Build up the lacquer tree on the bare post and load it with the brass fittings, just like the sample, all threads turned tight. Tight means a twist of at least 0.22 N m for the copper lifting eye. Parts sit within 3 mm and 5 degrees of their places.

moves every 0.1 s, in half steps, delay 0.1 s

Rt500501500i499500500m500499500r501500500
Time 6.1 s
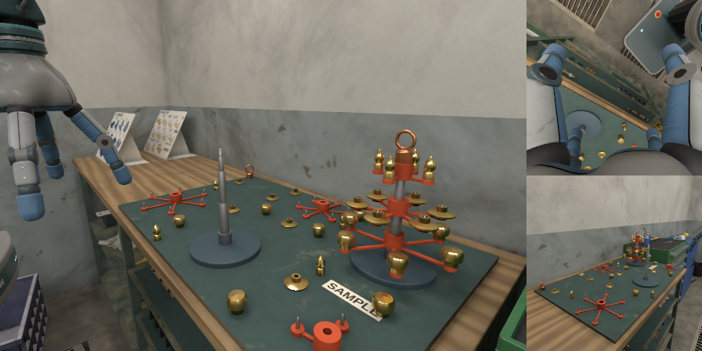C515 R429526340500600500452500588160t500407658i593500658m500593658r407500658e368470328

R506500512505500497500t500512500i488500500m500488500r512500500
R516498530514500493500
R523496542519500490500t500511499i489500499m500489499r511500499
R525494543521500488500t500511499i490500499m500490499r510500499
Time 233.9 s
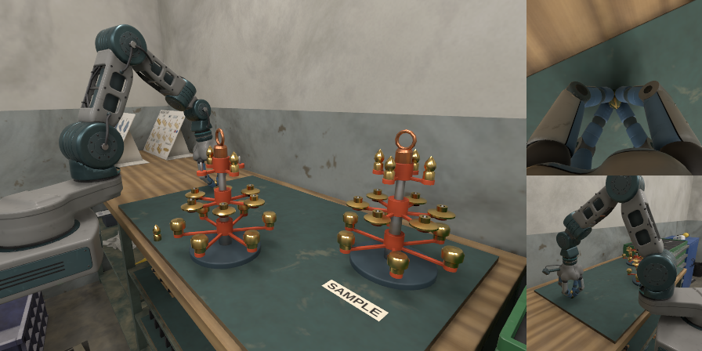C515 R456573500517598505587487453012t500486657i516500657m500517657r484500657e409466450

R500448492500496500500
R498430481500492500500
R493420457500490498500
R490420436500488498500
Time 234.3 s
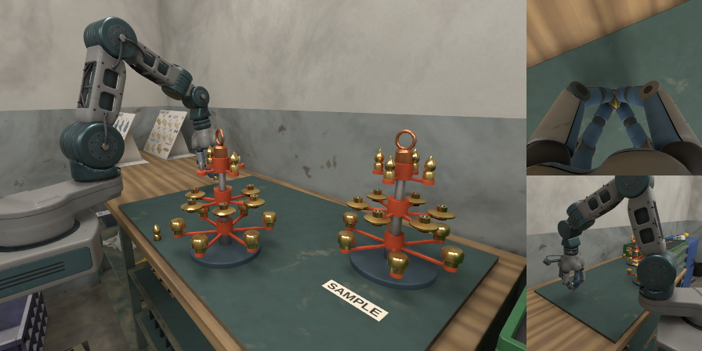C515 R456559495518598506589487457012t500486657i516500657m500517657r484500657e404462441

R490428418503488497500
R489442407503490497500
R486450400501492496500
R486454398499492496500
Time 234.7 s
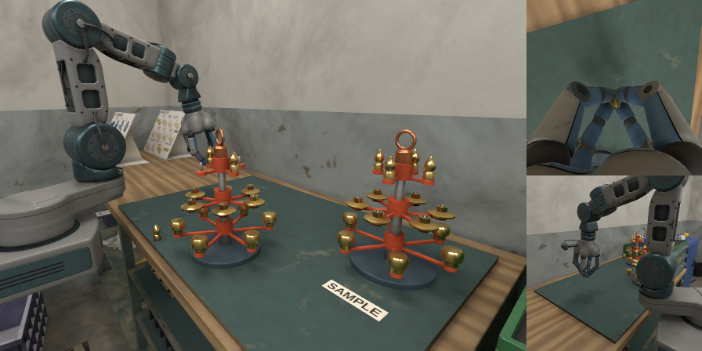C515 R454547479520598510592485464012t500486657i516500657m500517657r484500657e395460426

R489454397499492498500
R491454397500492498500
R491456397500492500500
R491456397498492500500
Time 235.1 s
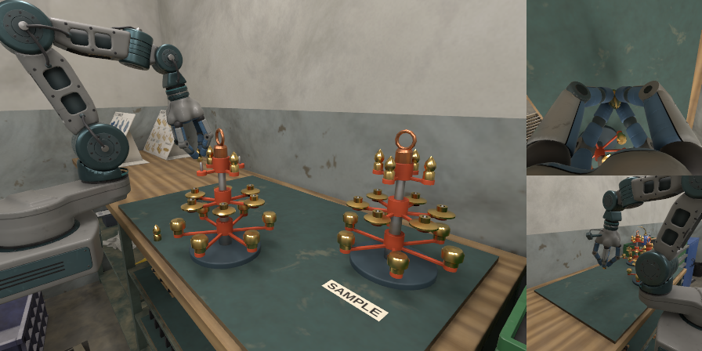C515 R451537457522597513594483469012t500486657i516500657m500517657r484500657e380465409

R494458400498494500500
R497460405498494501500
R501466414498494501500
R506472421498494501500
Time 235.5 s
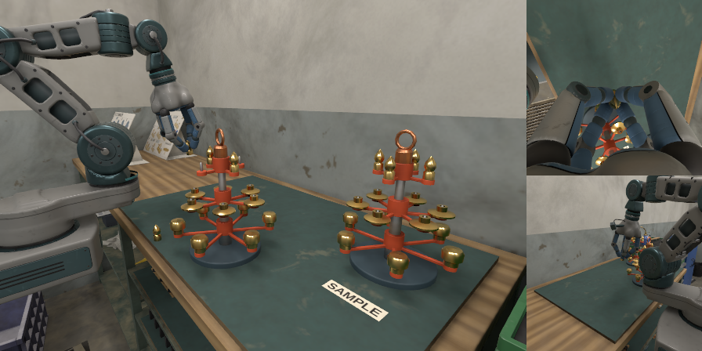C515 R450527435522597513595482475012t500486657i516500657m500517657r484500657e371477399

R509474426497496503500
R513476427497496503500
R519478424497496503500
R527476420497494503500i484499491m500486493r515499492
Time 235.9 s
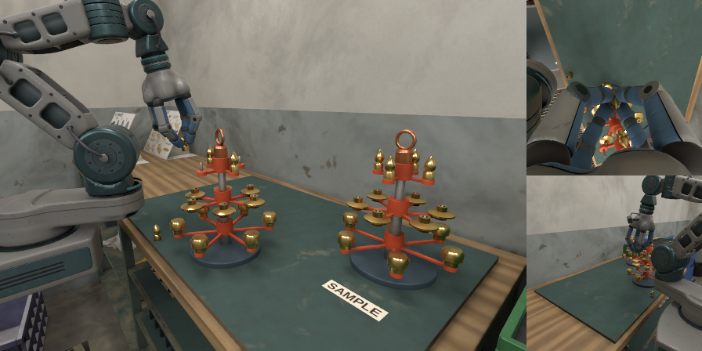C515 R453522419520597512596483478012t500486657i516500657m500517657r484500657e379477381

R534476413497494505500
R542478407497494505500e542454452
R549482404497494505500
R552488409497494505500
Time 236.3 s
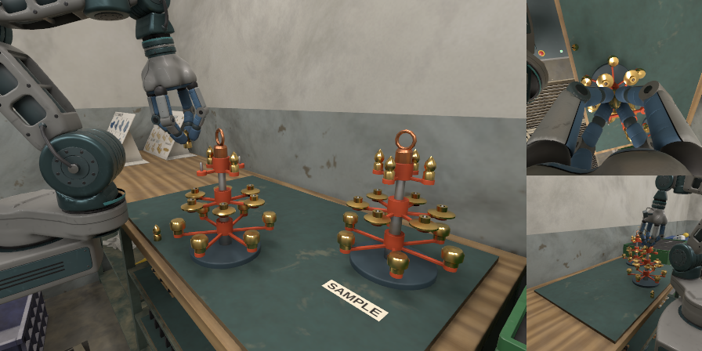C515 R460517402516598511597486483012t500486657i515500657m500517657r484500657e386470370

R547502422497492505500
R536514441495488503500
R520518468496490499500
R507516487498494500500
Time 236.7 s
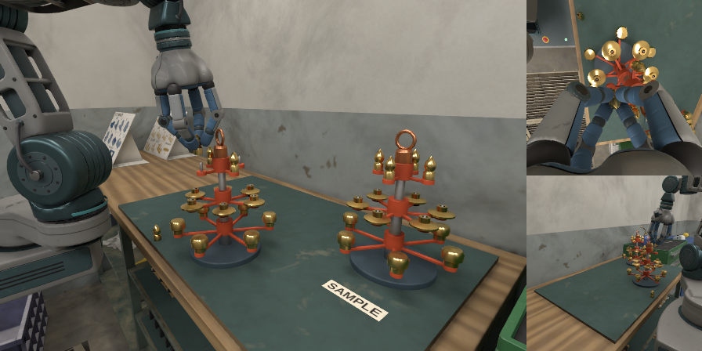C515 R469519387512599510599489491012t500486657i515500657m500517657r484500657e394464371

hold
R500502500
hold
hold
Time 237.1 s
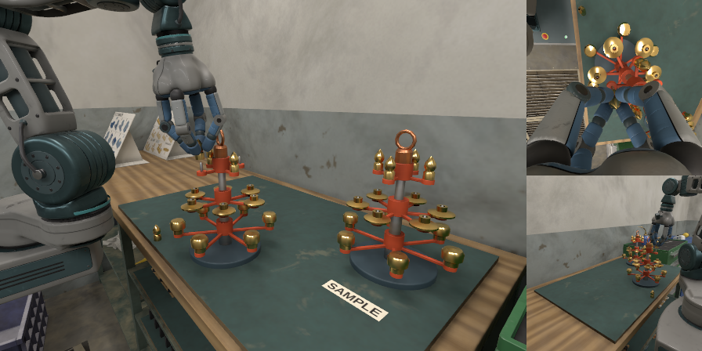C515 R470521386512599510599489492012t500486657i515500657m500517657r484500657e394464372

R501504502
R503510503
R503516505
R500518502
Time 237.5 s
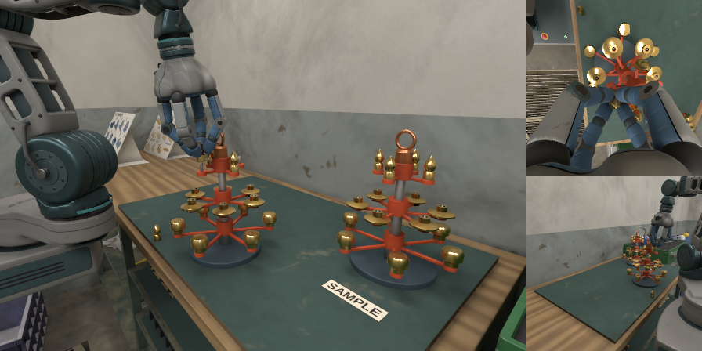C515 R470522387512599510599489492012t500486657i515500657m500517657r484500657e394464373

R498518500
R499516498
R500512500
hold
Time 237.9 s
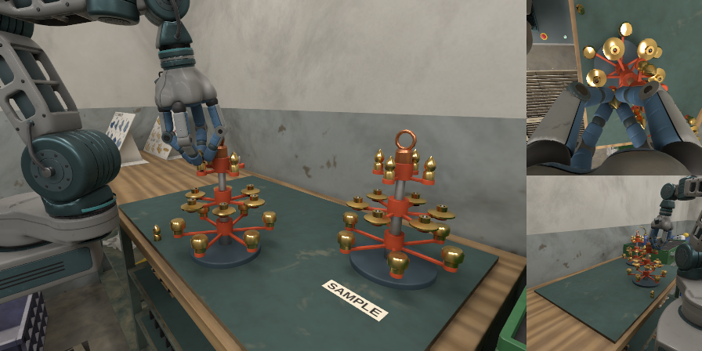C515 R470526387512599510599489492012t500486657i515500657m500517657r484500657e392465375

hold
R500500500
Ri484499491r515499492
Ri484499491r515499492
Rt500507496i488499494m500489495r512499494
Rt500503499i496500498m500496498r504500498
Rt500499500i501500500m500501500r499500500
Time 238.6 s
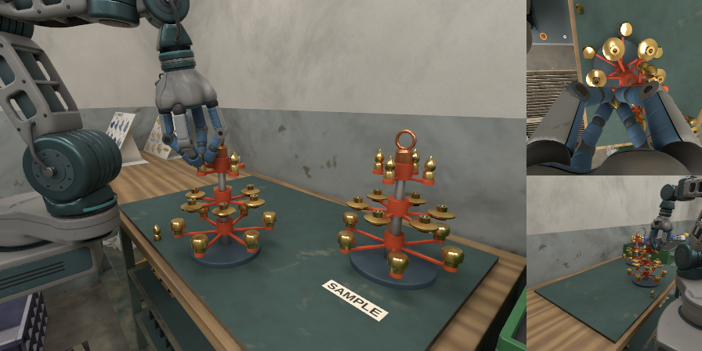C515 R470526387512599510599489492013t500485657i516500657m500517657r484500657e392466375

Rt500497500i503500500m500503500r497500500
Rt500495500i505500500m500505500r495500500
Rt500492500i506500500m500507500r493500500
Rt500494500m500504500r496500500
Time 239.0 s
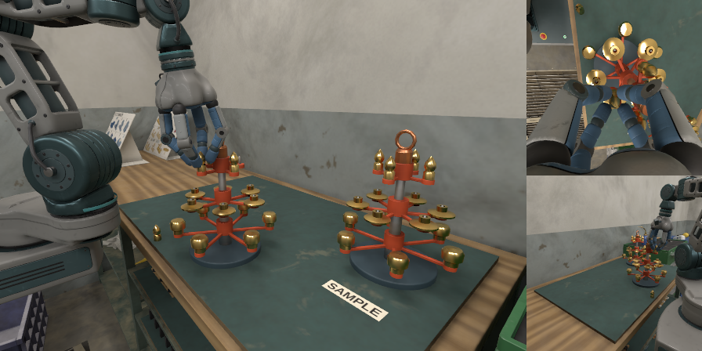C515 R470526387512599510599489492021t500481658i520500658m500521657r480500657e392466375

Rt500497500m500501500
Ri501500500m500499500
Re502498482
Rm500499500e503496462
